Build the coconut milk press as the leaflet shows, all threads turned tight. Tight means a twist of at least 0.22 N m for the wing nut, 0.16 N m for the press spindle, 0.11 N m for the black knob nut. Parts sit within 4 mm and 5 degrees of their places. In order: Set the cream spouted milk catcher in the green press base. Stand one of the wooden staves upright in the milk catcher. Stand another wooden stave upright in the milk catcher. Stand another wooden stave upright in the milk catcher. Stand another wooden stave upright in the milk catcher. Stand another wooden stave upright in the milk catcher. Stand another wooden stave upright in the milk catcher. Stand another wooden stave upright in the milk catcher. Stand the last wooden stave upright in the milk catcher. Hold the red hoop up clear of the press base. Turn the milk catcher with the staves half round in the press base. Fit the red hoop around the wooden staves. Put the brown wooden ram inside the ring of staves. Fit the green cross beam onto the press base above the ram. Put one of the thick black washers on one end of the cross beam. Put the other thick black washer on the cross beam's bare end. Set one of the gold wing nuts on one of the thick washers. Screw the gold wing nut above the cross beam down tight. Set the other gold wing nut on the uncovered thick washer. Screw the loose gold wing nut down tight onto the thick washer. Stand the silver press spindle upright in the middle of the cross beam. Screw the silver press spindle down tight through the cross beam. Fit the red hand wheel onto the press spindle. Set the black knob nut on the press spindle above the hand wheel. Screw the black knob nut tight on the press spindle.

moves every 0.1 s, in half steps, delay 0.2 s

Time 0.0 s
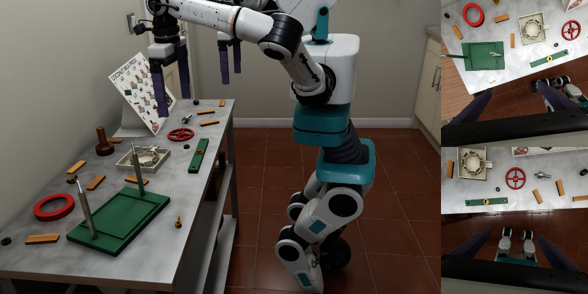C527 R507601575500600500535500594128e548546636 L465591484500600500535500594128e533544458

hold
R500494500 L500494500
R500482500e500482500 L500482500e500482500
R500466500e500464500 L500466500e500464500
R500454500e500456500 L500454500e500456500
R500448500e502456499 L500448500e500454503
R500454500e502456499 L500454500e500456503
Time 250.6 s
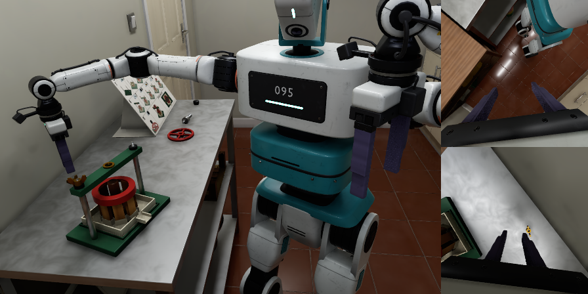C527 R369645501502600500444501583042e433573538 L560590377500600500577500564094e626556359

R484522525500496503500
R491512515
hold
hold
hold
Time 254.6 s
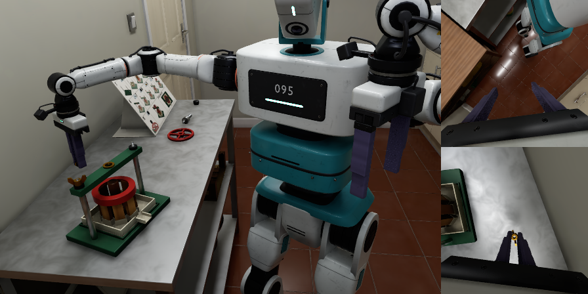C527 R383637498495600499421496562015e440574551 L561590377500600500577500564094e626555359

R571426428502456499500
R572428427503454498500
R574432429502454496500
R578442441502456496500e486476470
R583454457502456496500e492474481
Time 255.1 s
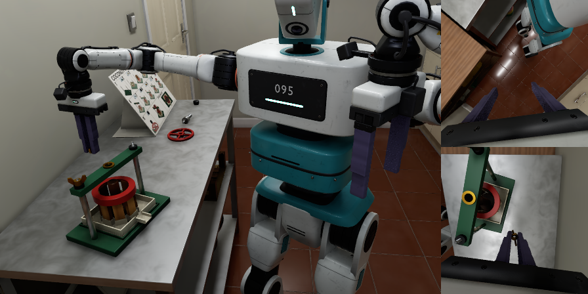C527 R401619481495600500404495529015e438572547 L561590377500600500577500564094e626555359

R583464472502458496500
R579476483501462494500
R567488495501468494500
R557496504501474494500
R545500508501482494500
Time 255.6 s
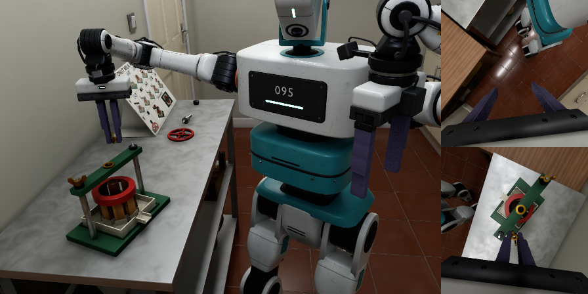C527 R423609472497600500401497490015e435567542 L561590377500600500577500564094e626555359

R529502508500490497500
R514502504
R503500500500498500500
R500500500
hold
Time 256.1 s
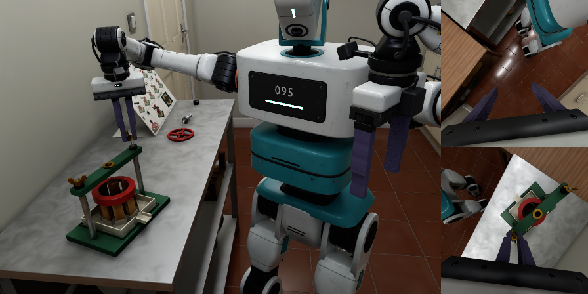C527 R432609474500600500403500478015e436567544 L561590377500600500577500564094e626556359

hold
R500502503
R501504507500500497500
R500506510
R499508508
R501508507
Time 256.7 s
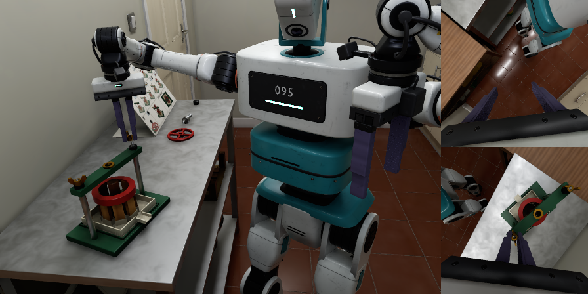C527 R432609475501600500403501477015e437568545 L561590377500600500577500564094e626556359

R501508507
R501510504
R501510502
R500510500
R500512500
